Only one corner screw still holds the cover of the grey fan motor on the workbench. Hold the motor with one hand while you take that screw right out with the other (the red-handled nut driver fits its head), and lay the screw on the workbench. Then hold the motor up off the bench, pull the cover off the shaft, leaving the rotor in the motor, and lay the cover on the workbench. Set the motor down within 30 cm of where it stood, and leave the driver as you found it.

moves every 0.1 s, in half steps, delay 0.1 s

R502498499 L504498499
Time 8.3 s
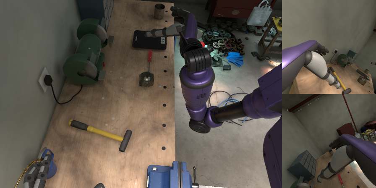C555 R531666475432535565565487575168t526482716i537682718m507683719r478684713l451681680e594762395 L449692300526535590589527464168t526518716i537318718m507317719r478316713l451319680e546738160

hold
Ri501500500m501500500r500482502l500496502
Ri503500500m502500500r501428488l503461511
Ri504500500m503500500r503399448l510407492
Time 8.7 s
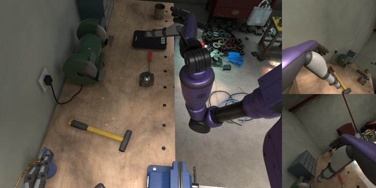C555 R531666475432535565565487575168t526482716i538682718m508683719r478650713l452666686e594761395 L449692300526535590589527464168t526518716i537318718m507317719r478316713l451319680e546738160

Rm503500500r504419408l513398442
Rr504466429l508440421
Rl502487442
Rl500501480
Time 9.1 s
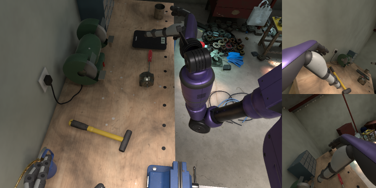C555 R531666475432535565565487575168t526481716i541682718m511683719r483569623l463566612e594761395 L449692300526535590589527464168t526518716i537318718m507317719r478316713l451319680e546738160

Rr500500496l501500496
Rl501501497
Rr500500496l501501497 Li502500500m501500500r500518502l500504502
Rr500500497 Li503500500m502500500r501572489l503539511
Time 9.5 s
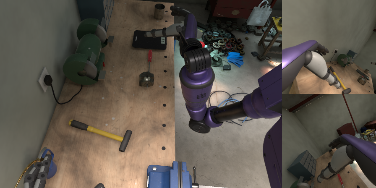C555 R531666475432535565565487575168t526481716i541682718m511683719r483569619l463567607e594761395 L449692300526535590589527464168t526518716i537318718m507317719r478317713l451320680e546738160

Rr500501497l500501498 Li504500500m503500500r503601448l510593492
Lm503500500r504581408l513602442
Lr504535428l508560421
Lr501506469l502513442
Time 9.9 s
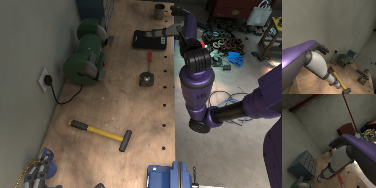C555 R531666475432535565565487575168t526481716i541682718m511683719r483570616l463568604e594761395 L449692300526535590589527464168t526519716i541318718m511317719r482431627l463435629e546738160

L502498501r500501495l500499480
Lr500500496l501500496
R504496501 L502494501l501499497
R504486501e501490496 L502484499r500500496l501499497e493486514
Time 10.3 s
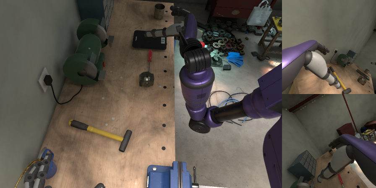C555 R531666475432535565565487575168t526481716i541682718m511683719r483570616l463568604e594761395 L449691300526535590589527464168t526519716i541318718m511317719r483431620l463433607e546738160

R504474499e500476494 L504472499r500499497e496472516
R504462499e502464493 L504460499l500499498e496460516
R504456499e498456494 L504454499r500499498e494452516
R502448501e491450496 L502446499r500499498e491448515
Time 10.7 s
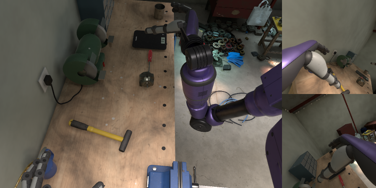C555 R531659475432534565565487575168t526481716i541682718m511683719r483570616l463568604e594754395 L449684300526534590589527464168t526519716i541318718m511317719r483430617l463432604e547731161

R502444501e489450497 L502444499e490446515
R504446499e493452496 L504448499e491448515
R504454499e500456494 L504454499e493450514
R504458499e504460493 L502456501e495452514
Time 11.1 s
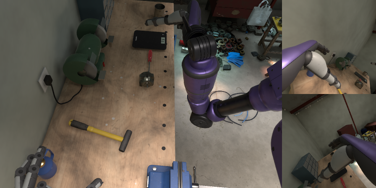C555 R531649475432535565565487575168t526481716i541682718m511683719r483570616l463568604e592746395 L449674300526535590589527464168t526519716i541318718m511317719r483430616l463431604e547723162

R502456501e504460493 L502456501e494452516
R502454501e502458493 L504456499e494452516
R502458499e505458495 L504458499e496454516
R504458499e505460495 L502458499e494452516
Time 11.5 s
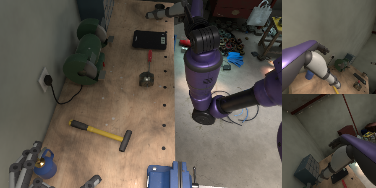C555 R531640476432535565565487575168t526481716i541682718m511683719r483570616l463568604e593737394 L449665300526535590589527464168t526519716i541318718m511317719r483430616l463431604e547714162

R502456501e502458493 L502456501e494452516
R502452501e498456494 L502452499e491450515
R504454499e498456494 L504454499e491450515
R504458499e503460495 L502458499e493452514
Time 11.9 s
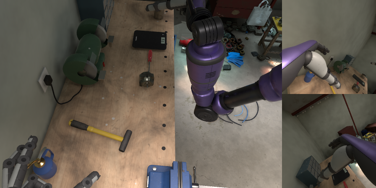C555 R531630475432535565565487575168t526481716i541682718m511683719r483570616l463568604e593725394 L449655300526535590589527464168t526519716i541318718m511317719r483430616l463431604e548702163

R502458499e501458496 L502458501e492452517
R502458501e500460494 L502458501e494454516
R502458501e500460494 L504456499e492454517
R504460499e503460495 L503460497e494454516
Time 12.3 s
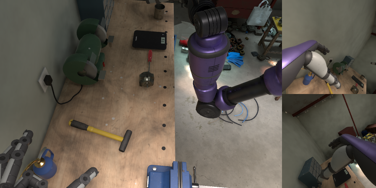C555 R531621476432535565565487575168t526481716i541682718m511683719r483570616l463568604e594716394 L449646300526535590589527464168t526519716i541318718m511317719r483430616l463431604e548694163

R504464499e509464494 L504464499e496456518
R504476501e513472493 L502476501e496464518
R502488501 L502488501e494480518
hold
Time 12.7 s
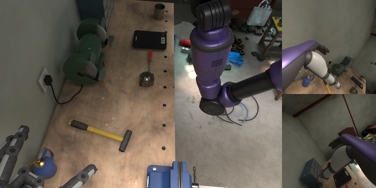C555 R531616476432535565565487575168t526481716i541682718m511683719r483570616l463568604e597710393 L449641300526535590589527464168t526519716i541318718m511317719r483430616l463431604e549687164

hold
hold
hold
R498542499499490498500t500502501i500497501m500498500
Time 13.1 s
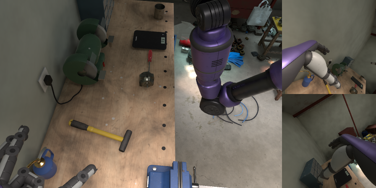C555 R531616475432535565565487575168t526481716i541682718m511683719r483570616l463568604e597711393 L449641300526535590589527464168t526519716i541318718m511317719r483430616l463431604e549688164

R488588495501480496500t500510502i500487501m500490500e609554475
R488610495503476495500t500511501i500486501m500488500e647562476
R493606496503476495500t500513500i501490499m500488500e648548480
R492604494501474496500t500511500i501490500m500488500e640534484
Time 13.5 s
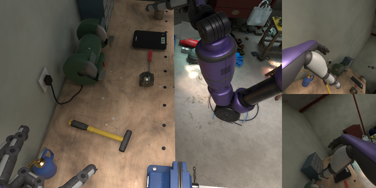C555 R527636474424537553551484584148t527494718i541667719m511670719r483570616l463568604e624722389 L449641300526535590589527464168t526519716i541318718m511317719r483430616l463431604e549688164

R490604494500472494500t499512500i500488500m500488500e638522497
R491600498500468492500t499513500i500488500m500488500e636510512
R492586502501464489500t500511500i500490500m500488500e627494533
R497572503501462489500t500504500i500495500m500495500e618482556
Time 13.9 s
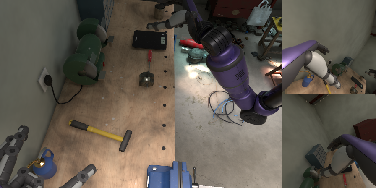C555 R523657472415541534528480594117t526510718i542652719m511654719r483570616l463568604e658724391 L449641300526535590589527464168t526519716i541318718m511317719r483430616l463431604e549688164

R501554504501460489500t500503500i500497500m500495500e610468579
R502542506501460489500t500504500i500498500r500500499e602452595
R502536508501458489500t501521500i499490500m500490499r500501495l500500497e596436611
R501534510501456489500t500506500i500497500m500497500r500500499l501500500e589422617
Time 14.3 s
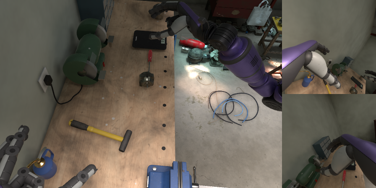C555 R521667471412547510500479598108t526515718i542648719m511649719r483570616l463568604e680717404 L449641300526535590589527464168t526519716i541318718m511317719r483430616l463431604e549688164

R501532510503456489500t500495500i500503500m500502500r500500501l501500501e577408620
R498530509503458489500e563396622
R498530509503460489500l500500501
R498530509501462489500e522398608
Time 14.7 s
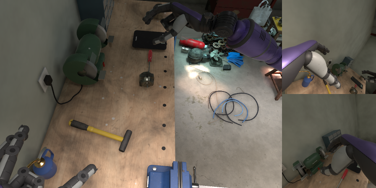C555 R519676470420555478461479590108t526515718i541648720m511649719r483570615l463568604e707688435 L449641300526535590589527464168t526519716i541318718m511317719r483430616l463431604e549688164

R498528507502464491500e497418590
R497526505502466491500e479434576
R498524507502468491500e469432577
R496522507502468491500e457436573
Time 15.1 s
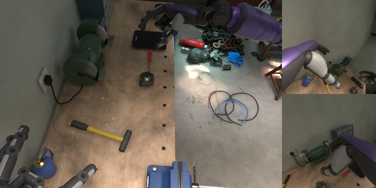C555 R518682470433560457436482575108t526515718i541649720m511649719r483570615l463568604e711668452 L449641300526535590589527464168t526519716i541318718m511317719r483430616l463431604e549688164

R496524507502470491500e443464558
R491524506504468491500e424498543
R491528504504464491500e407512541
R486528504502460491500e398494552
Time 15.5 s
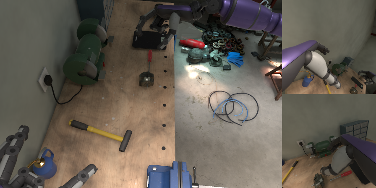C555 R517688469451565442417486555108t526515718i541649720m511649719r483570615l463568604e700666460 L449641300526535590589527464168t526519716i541318718m511317719r483430616l463431604e549688164

R486532504503458489500e390470562 L502498499
R485528504503460489500
R486526502503462489500
R489530499505466488500
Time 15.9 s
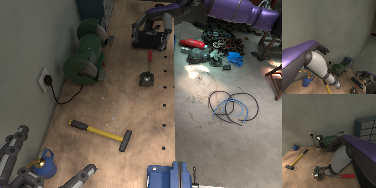C555 R515696469478567430403493524108t526515718i541649720m511649719r483570615l463568604e679661470 L449641300525535590589527464168t526519716i541318718m511317719r483430616l463431604e550688164

R490534494506468490500e397442550
R494536491506474492500e409446541
R497540488507480494500e423468522
R499544480505488497500e440506501
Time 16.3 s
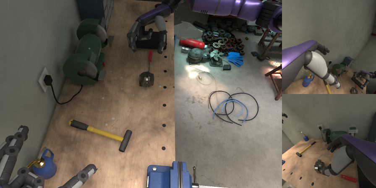C555 R514704467500569428400498499108t526515718i541649720m511649719r483570615l463568604e662653478 L449641300525535590589527464168t526519716i541318718m511317719r483430616l463431604e550688164

R501550471506494498500e458530488
R503554464504500499500
R506554461
R506542469
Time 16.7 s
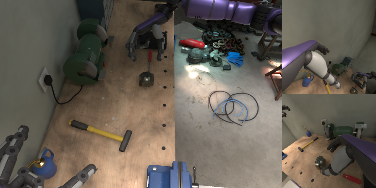C555 R514715460504570429400501495108t526515718i541649720m511649719r483570615l463568604e660658475 L449641300526535590589527464168t526519716i541318718m511317719r483430616l463431604e549688164

R506520484
R503502497
L504498499
hold
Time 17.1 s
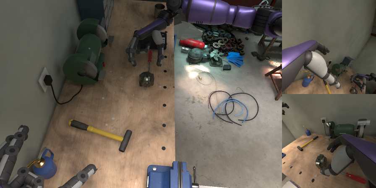C555 R514718458503570429400500496108t526515718i541649720m511649719r483570615l463568604e661660474 L449641300526535590589527464168t526519716i541318718m511317719r483430616l463431604e549688164

hold
hold
R508498500
hold
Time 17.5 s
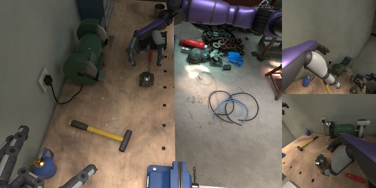C555 R514718458502570429400500496108t526515718i541649720m511649719r483570615l463568604e661660474 L449641300526535590589527464168t526519716i541318718m511317719r483430616l463431604e549688164

R508498498
hold
hold
R505514478500496500500
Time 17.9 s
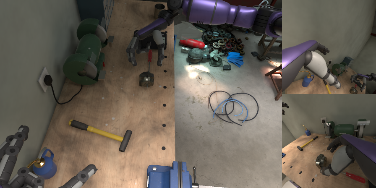C555 R515718458502570429400500496108t526515718i541649720m511649719r483570615l463568604e662660474 L449641300526535590589527464168t526519716i541318718m511317719r483430616l463431604e549688164

R503528458500494500500
R503536448500494500500
R502532452501496502500
R506528461501498502500
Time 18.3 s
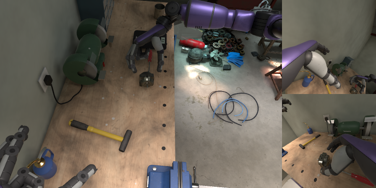C555 R515725449506571429400500492108t526515718i541649720m511649719r483570615l463568604e660664472 L449641300526535590589527464168t526519716i541318718m511317719r483430616l463431604e549688164

R508526469e479518491
R506522476
R506520478
R505512486
